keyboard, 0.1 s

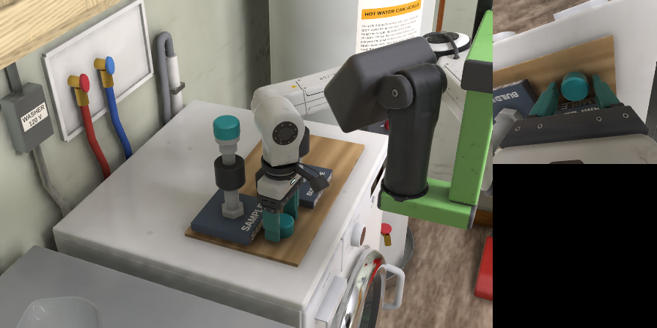R 33 771 940, 0 100 0, -50 0 -86, 66. Base. Camera 799, -3 56 83, 100 5 0

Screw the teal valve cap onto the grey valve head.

> x29
